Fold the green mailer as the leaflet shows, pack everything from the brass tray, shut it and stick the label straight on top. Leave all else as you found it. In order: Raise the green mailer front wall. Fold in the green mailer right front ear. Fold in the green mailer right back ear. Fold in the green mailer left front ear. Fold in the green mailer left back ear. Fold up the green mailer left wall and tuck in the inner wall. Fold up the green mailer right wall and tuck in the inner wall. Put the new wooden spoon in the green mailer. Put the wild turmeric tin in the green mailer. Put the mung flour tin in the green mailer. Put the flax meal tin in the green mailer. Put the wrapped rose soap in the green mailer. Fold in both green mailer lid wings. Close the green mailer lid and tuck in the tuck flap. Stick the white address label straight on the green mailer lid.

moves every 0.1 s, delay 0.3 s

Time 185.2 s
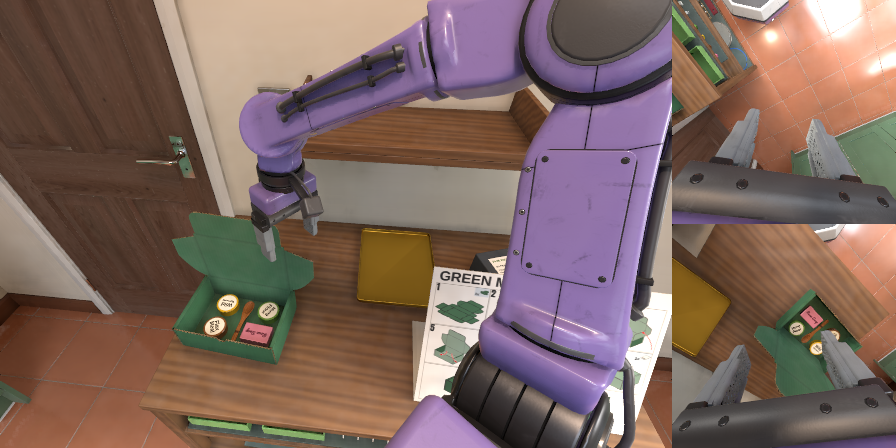C543 R482606354500600500428500431081e547515314 L381607257500600500427500431055e392544175 E456543

L501499499
B500500505
B500500515
B500500528
L499500499 B500500540
R498499498 L499500498 B500500550
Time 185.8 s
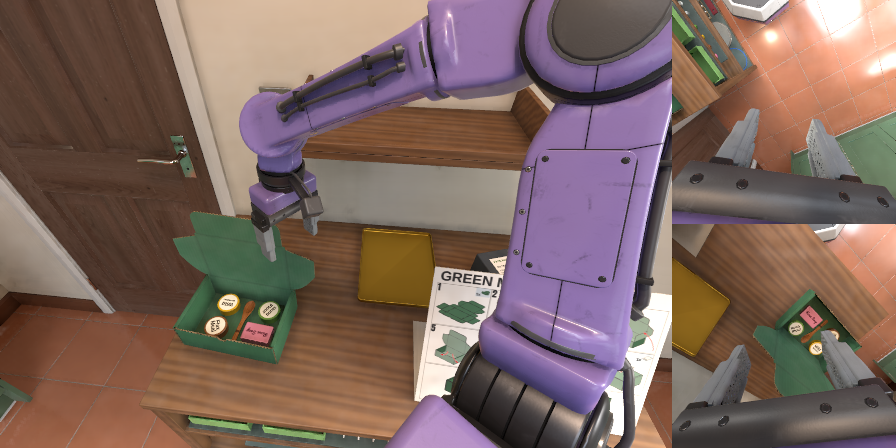C543 R482606354500600500428500431081e547515314 L381606257500600500427500431055e392544175 E456543

L499500498 B500500558
B500500566
B500500572
R500500500501499500500 L500500499 B500500577
B500500579
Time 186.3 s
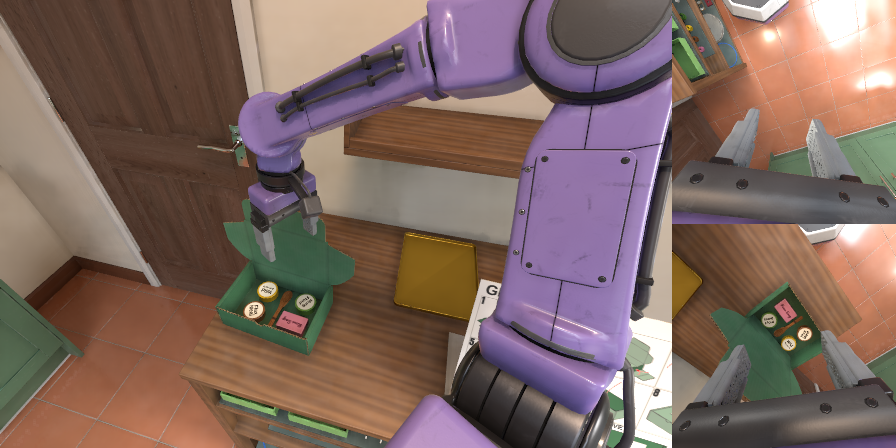C543 R482606354500600500428500431081e549515313 L381606257500600500428500431055e391544177 E456543

B500500581
R500499499500500500500 L500499499 B500500580
B500500578
B500500574
B500500569
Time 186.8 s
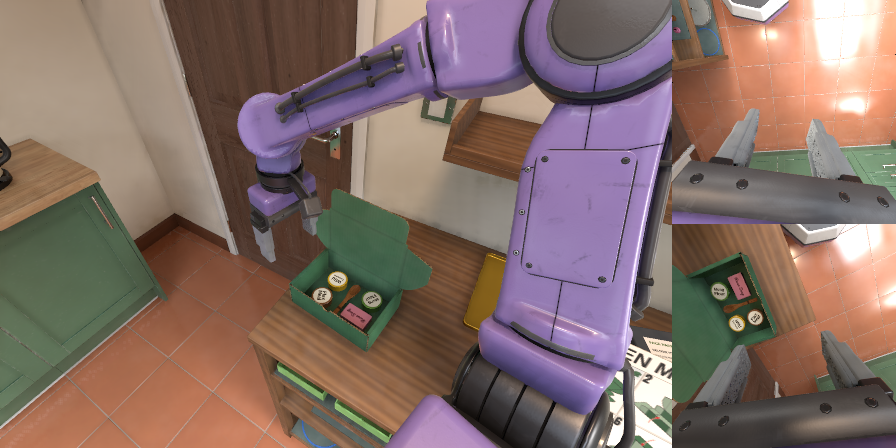C543 R482606354500600500428500430081e547515314 L381606257500600500428500431055e392544174 E456543

B500500561
L501500501 B500500552
B500500543
B500500532
R502500501 B500500521
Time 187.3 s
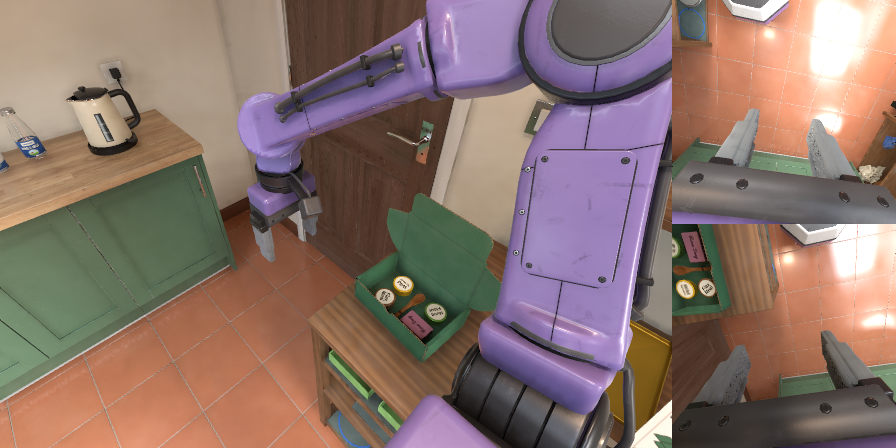C543 R482606354500600500428500430081e548515313 L381606257500600500427500431055e391544176 E456543

L501499501
R502500501 L501499502 B504500502
B514500499
B526500499
B537500499
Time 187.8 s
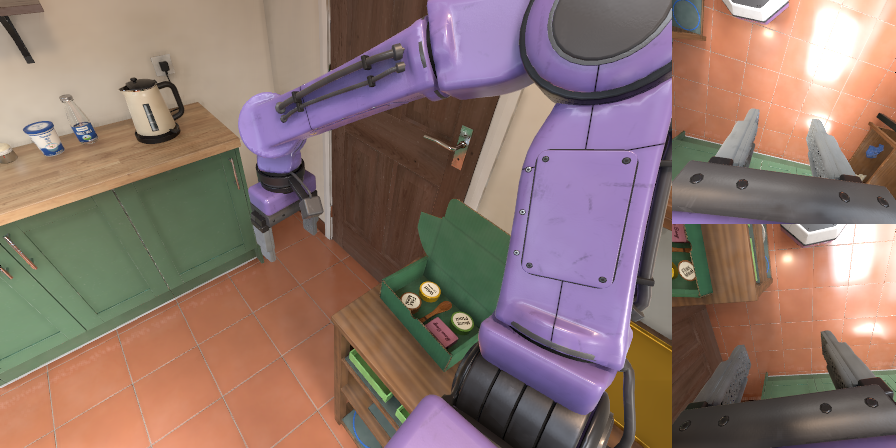C542 R482606354500600500428500431081e547515314 L381606257500600500427500431055e392544174 E456543

B546500500
B555500500
L499501501 B561500500
B565500500
B568500501
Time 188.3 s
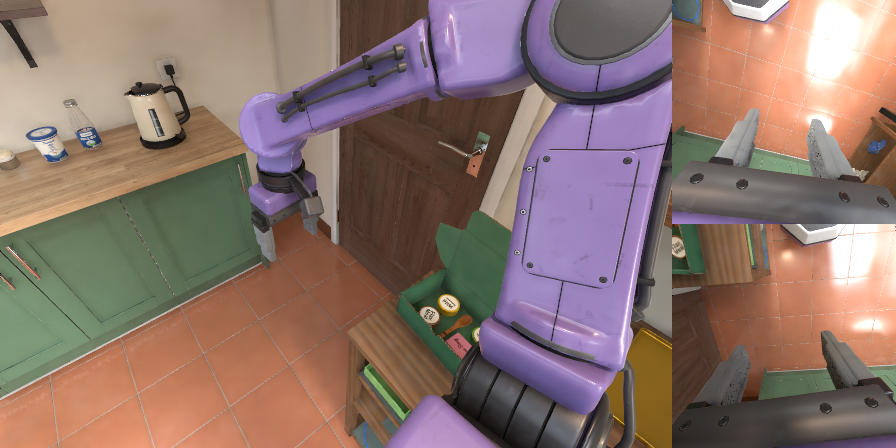C543 R482606354500600500428500430081e549515312 L381606257500600500428500431055e394544172 E456543

B569500501
B567500501
B564500501
B558500501
B551500500
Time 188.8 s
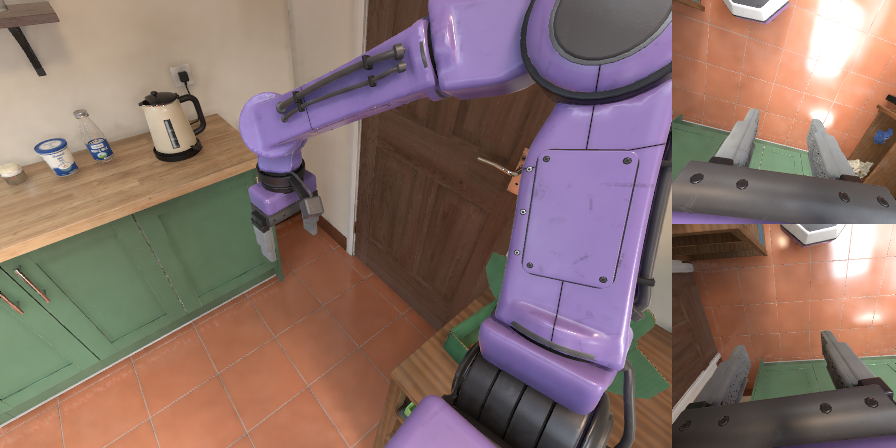C543 R482606354500600500428500430081e550515311 L381606257500600500428500431055e395544172 E456543

B542500500
B533500500
R502499498 B522500500
B510500500
B502500498
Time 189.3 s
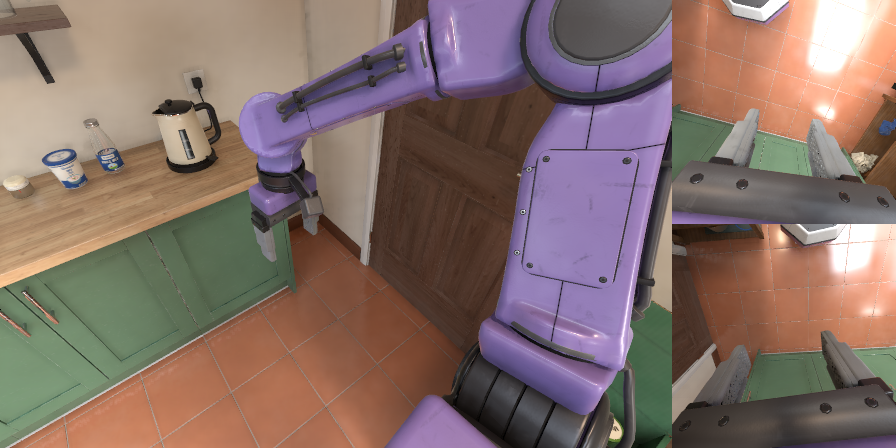C543 R482606354500600500428500431081e549515312 L381607257500600500427500431055e394544172 E456543

B499500493
B500500487
B500500480
L499501503 B500500473
R500501502 B500500467
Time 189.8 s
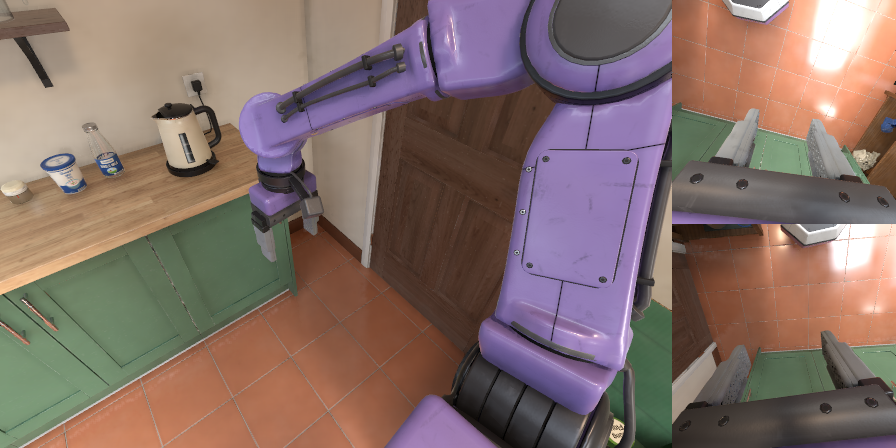C542 R482606354500600500428500431081e547515314 L381606257500600500427500431055e392544175 E456543

R502500500500501500500 B500500461
B500500456
L501499500 B500500450
B500500445
R500500501 B500500440
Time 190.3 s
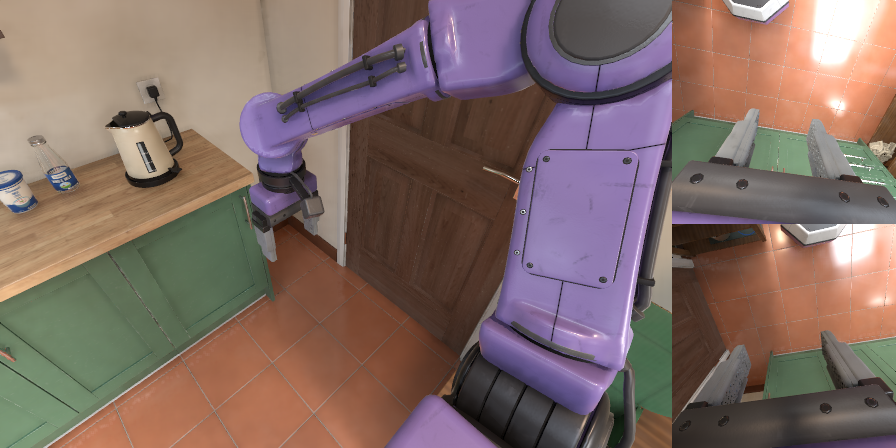C543 R482606354500600500428500431081e546515315 L381606257500600500427500431055e393544172 E456543

L500500501 B500500436
B500500432
B500500428
L501500500 B500500424
R501500500 B500500421
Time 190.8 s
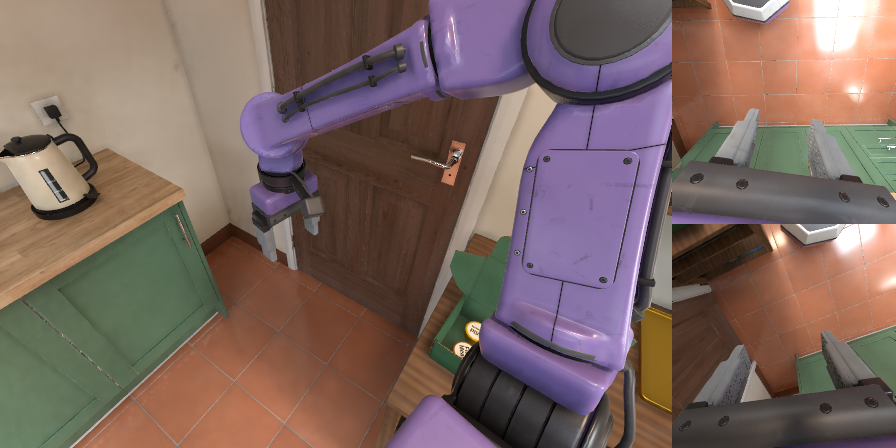C543 R482606354500600500427500431081e547515314 L381606258500600500427500431055e392544174 E456543

B500500418
B500500416
L501499500 B500500414
B500500413
B500500412
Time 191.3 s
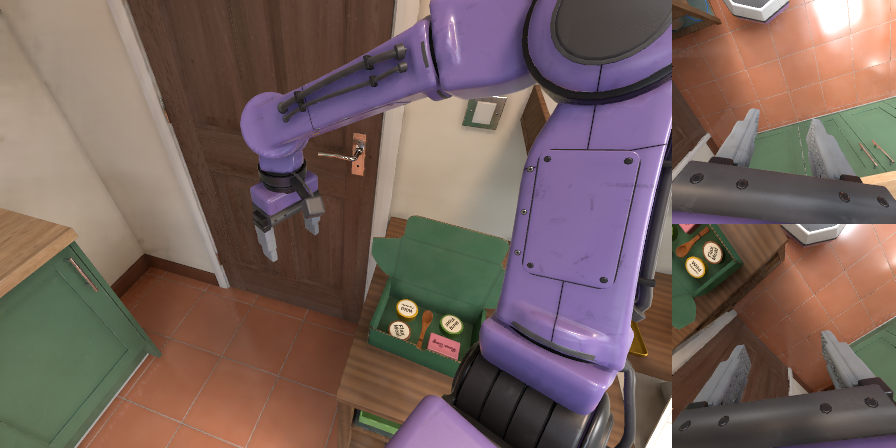C543 R483606354500600500427500431081e547515314 L381606258500600500428500431055e392544175 E456543

B500500412
L500500500 B500500412
B500500412
B500500413
B500500415
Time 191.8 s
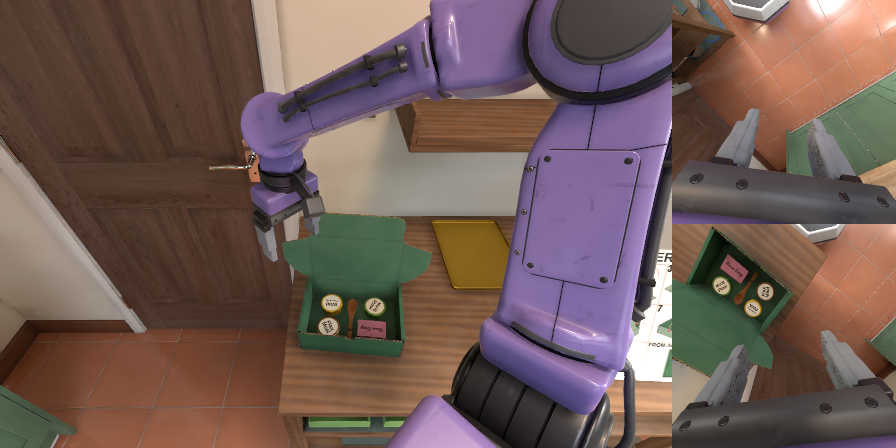C543 R483606354500600500427500431081e544515315 L381606258500600500427500431055e394544171 E456543

B500500417
B500500419
B500500422
B500500426
B500500430
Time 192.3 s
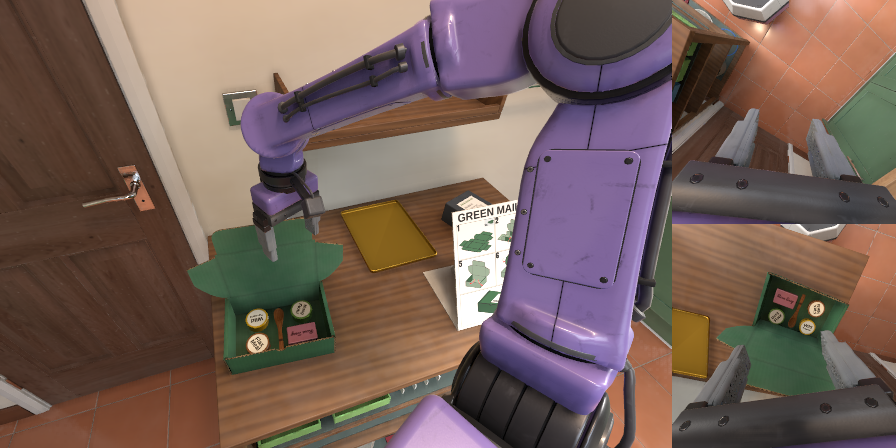C543 R483606354500600500427500431081e544515315 L381606258500600500427500431055e394544171 E456543

B500500433
B500500437
L500500499 B500500442
B500500448
R499500499 B500500453
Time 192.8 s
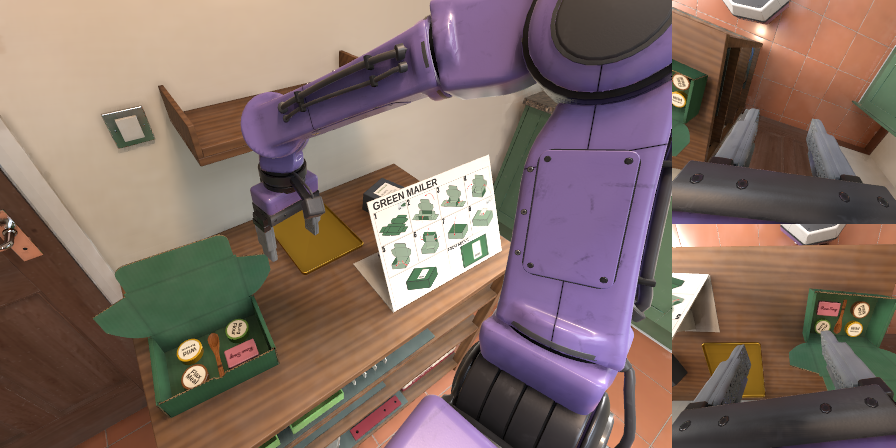C543 R483606354500600500427500431081e545515315 L381606258500600500427500431055e393544172 E456543

B500500458
L500500499 B500500464
B500500470
B500500477
B500500483
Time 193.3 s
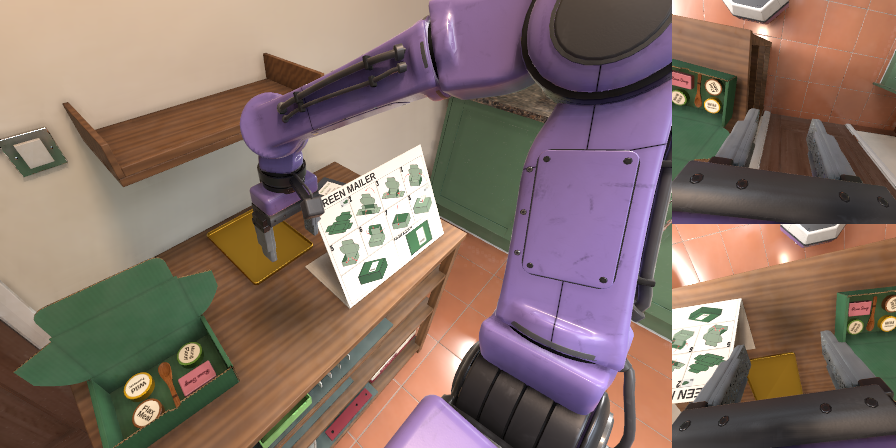C543 R482606354500600500428500431081e547515314 L381606258500600500428500431055e392544175 E456543

R499499499 L499500498 B500500489
hold
hold
R499500500
hold
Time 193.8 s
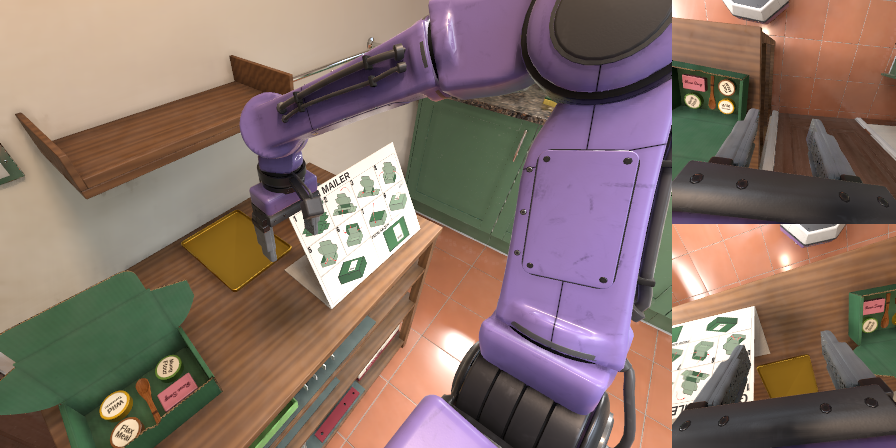C543 R482606354500600500428500431081e547515314 L381606257500600500428500431055e392544174 E456543

hold
hold
hold
R500501500 L500501500
R500505500e500506500 L500506500e500506500
R500513500e500513500 L500513500e500513500
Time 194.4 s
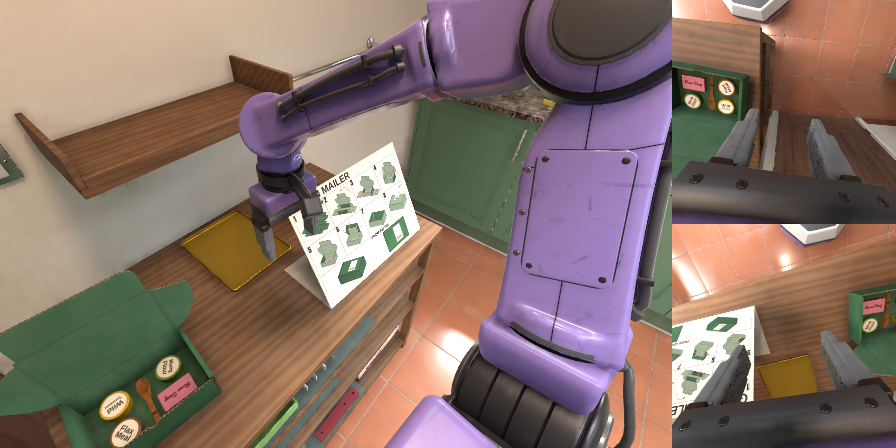C543 R482606354500600500427500431081e547515314 L381606257500600500428500431055e392544174 E456543

R500521500e500521500 L500520500e500521500
R500527500e499524501 L500526500e500525500
R500530500e498526502 L500530500e499526500
R500528500e499525501 L500529500e499525500
R500526500e500524500 L500526500e500525500
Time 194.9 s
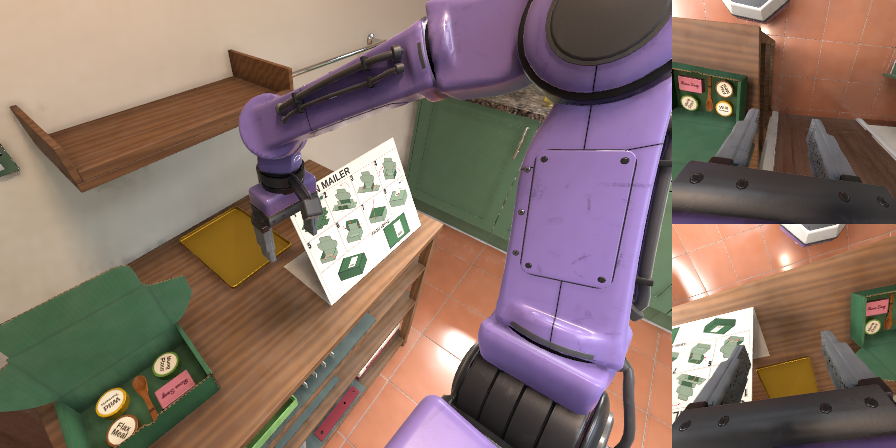C543 R482606354500600500427500431081e546514314 L381607257500600500427500431055e392543174 E456543

R501524500e500524500 L500524500e500524500
R501524500e500524500 L500523500e500524500
R500523500e500524500 L500523500e500524500
R500523500e500524500 L500523500e500524500
R500523500e500524500 L500524500e500524500
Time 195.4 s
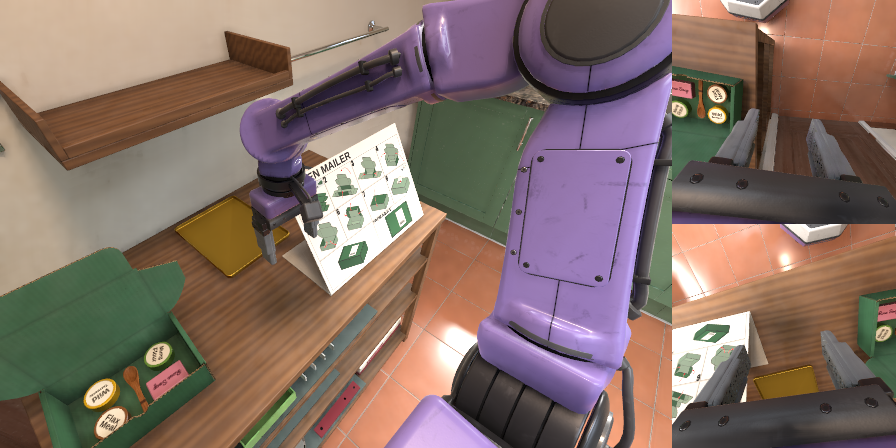C543 R482608354500600500427500431081e546514314 L381608257500600500427500431055e392543174 E456543

R500523500e500524499 L500523499e500523500
R500524500e500524500 L501524499e500524500
R500522500e500524500 L501522500e500523500
R500518500e502523498 L500518500e501522500
R500511500e502517498 L500511500e501516500
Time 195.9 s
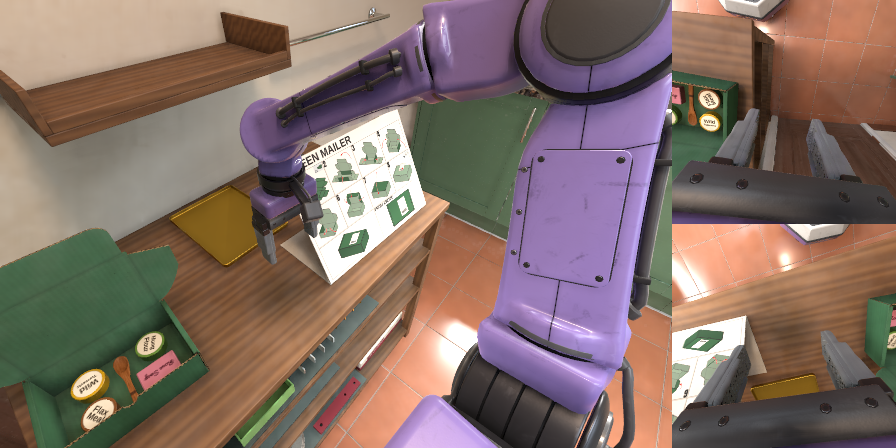C543 R482608354500600500427500431081e546515314 L381608257500600500428500431055e392544174 E456543

L500504500
hold
hold
hold
hold
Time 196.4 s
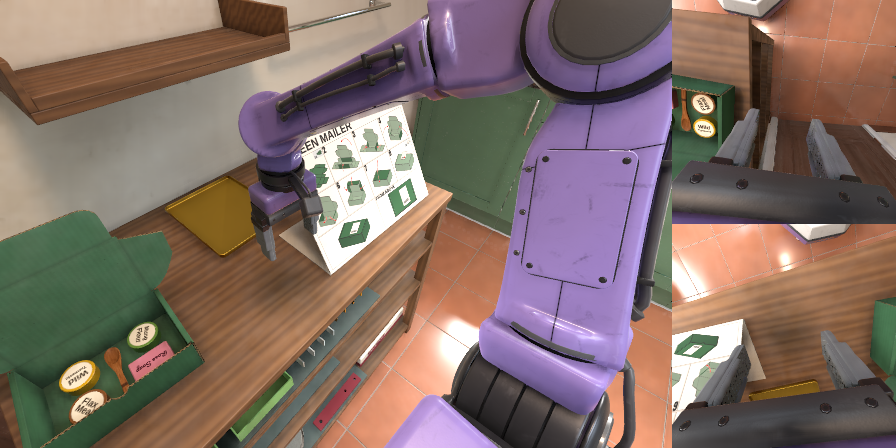C543 R482606354500600500428500431081e547515314 L381606257500600500427500431055e392544174 E456543

E509501
E532502
E566504
E600506
E625508
E638508
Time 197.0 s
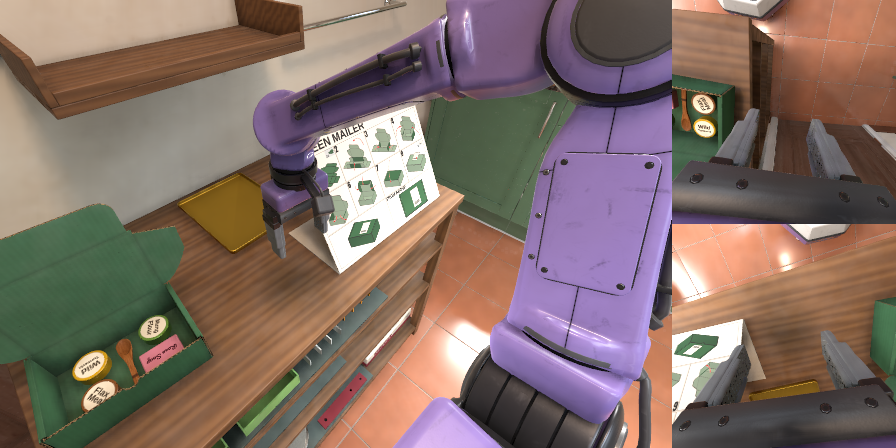C543 R490606355500600500423500436081e552515311 L383606265500600500423500436055e388544182 E460543

E637508
E621507
E591505
E554503
hold
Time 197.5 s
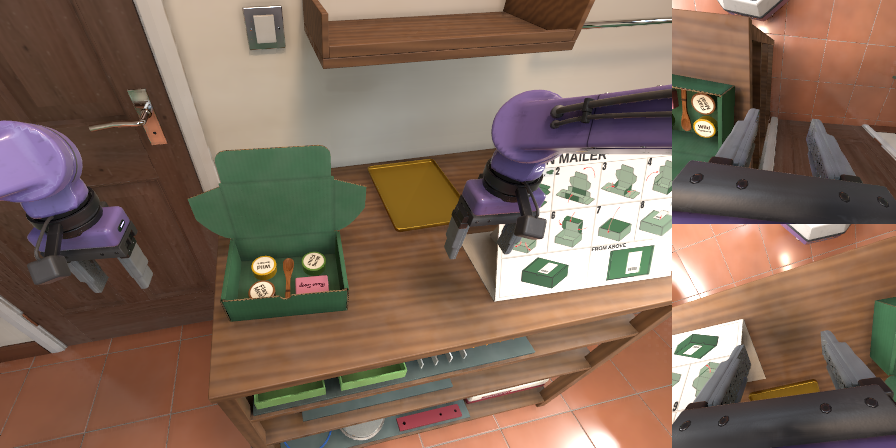C545 R567605337500600500400500496081e589514264 L428606331500600500400500496055e381543262 E498545

hold
hold
hold
hold
hold
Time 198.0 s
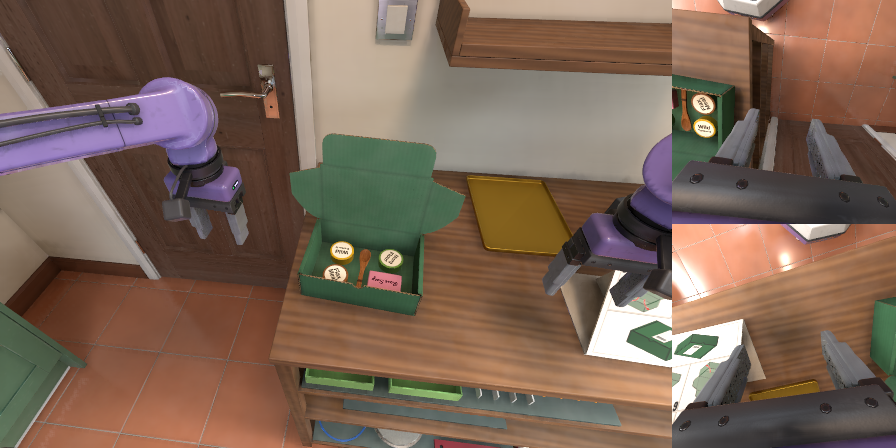C546 R591605317500600500402500521081e594514241 L455605347500600500402500521055e392543291 E512546

R495498507503493502460 L505495507500508499497
R490496515506486504460 L510491514501516499500
R487495521508481505477 L513488519501521498497
R487496522508481505500 L514488520501522498500
R486496522509481506500 L514487519501523498497
R485495522509481506500 L514487519502523498500
R486495521509481506500 L513487519502522498497e513502514
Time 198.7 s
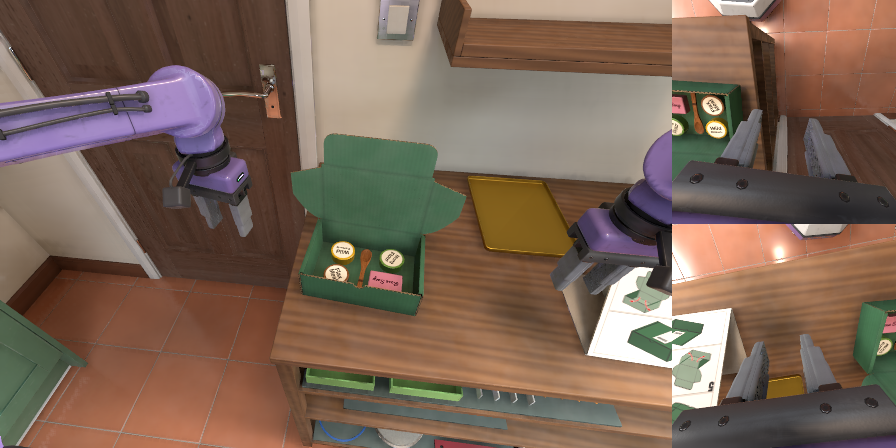C546 R588604321496600506400496508037e598516241 L457603351501600501407501537049e395542294 E512546

R486495521508481505500 L514488519502522498500e513503514
R486495522509481505500 L514488519501522498497e514503514
R486496522509481505500 L514488520501522498500
R486495522509481506500 L513487520502522498497
R486495521508481506500 L514488519502522498500
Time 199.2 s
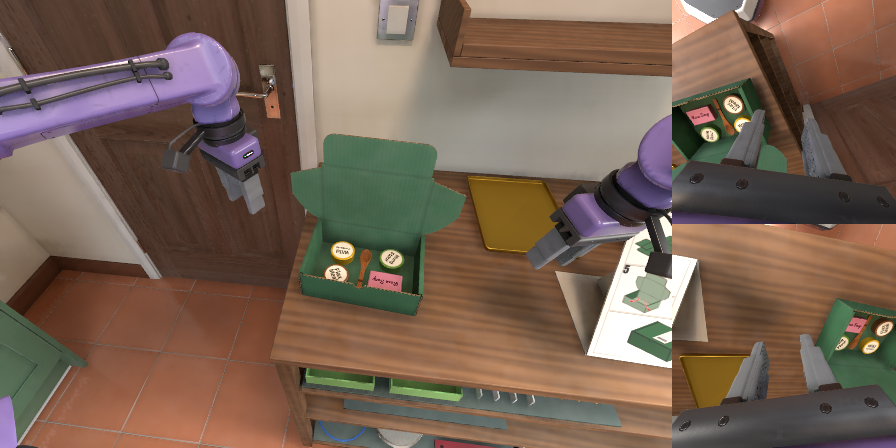C546 R582602331484597516404488476037e605521244 L464597360505600501426503567043e401542300 E512546

R486495521508480506500 L514489519502523498500
R486496521509480506500 L513492520501523498500
R488497522509481506500 L512494521501522498500
R489498522509481506500 L512497521502522498500
R491500522509481506500 L512500521502522498500e519512514
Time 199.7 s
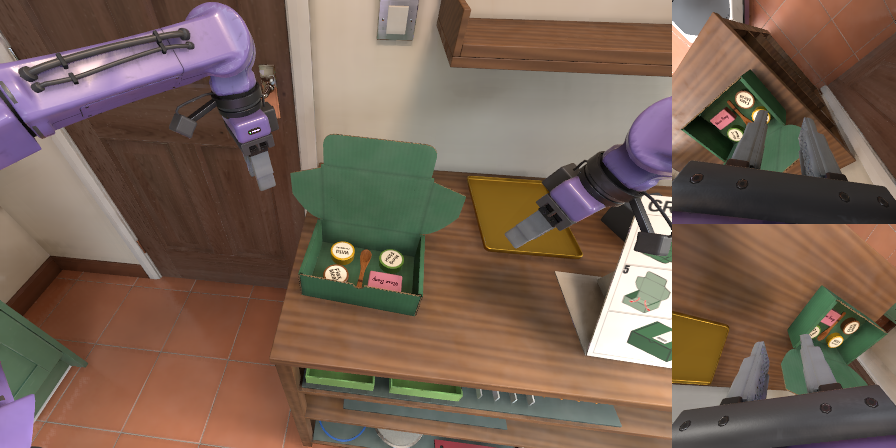C546 R575600342470593521417485446037e611529250 L470591368508600500455503589037e410543306 E512546

R492502523509481505500 L512502521502522498500
R494504523509481506500 L511505522501522498500
R496505524508481506500 L511507522502522498500
R498507524508481506500 L510509522502522498500
R499508524509481505500 L509509521502520498500
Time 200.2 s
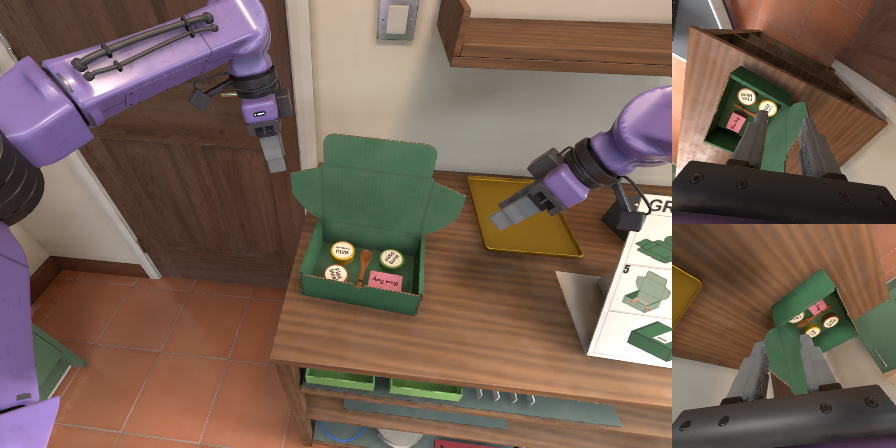C546 R570599352455586522440488421037e613538259 L476590378511599498490503599037e420546313 E512546

R500509523509482505500 L506507514501513499500
R500509521508483505500 L503503506501506499500
R500506514505489504500
hold
hold
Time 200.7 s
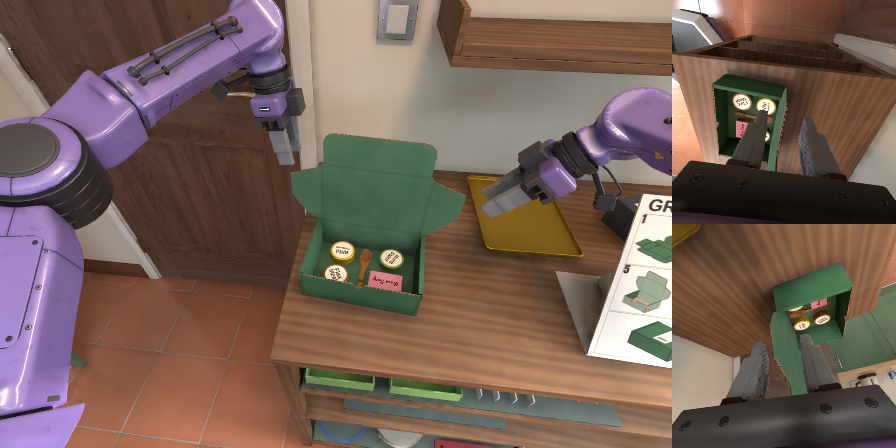C546 R569602363442579517467496406037e611549271 L480593387513599496522501598037e431552318 E512546

hold
L500500500
hold
hold
hold
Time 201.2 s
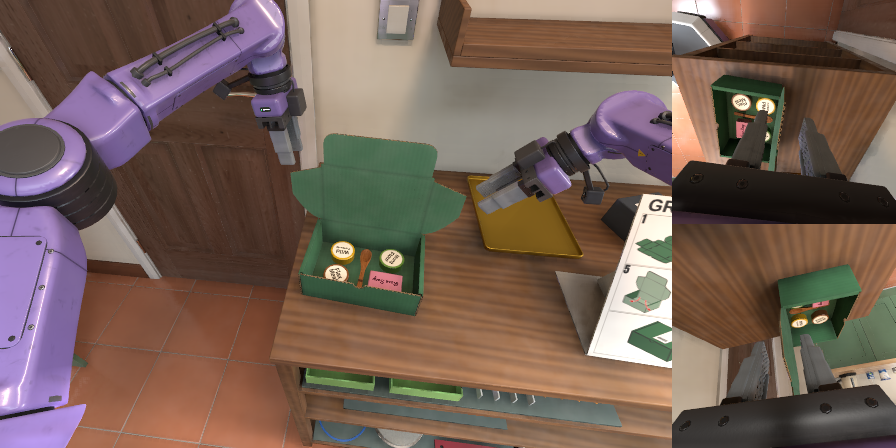C546 R569603366437577514477499403037e609554275 L481593388514599496523500597037e431552318 E512546

L500500500
R500500500
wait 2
Re503506500
Re507514499
Re509520499
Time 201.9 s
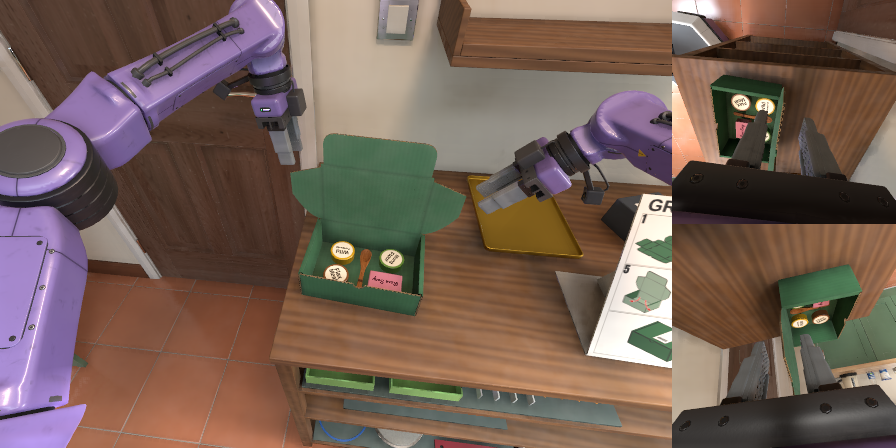C546 R569604366437577514477499403037e609554275 L480594388514599496523500597037e431552318 E512546

R500500500e509522500 L501500500
Re508524499
Re506524501
Re504524502
Re502522503
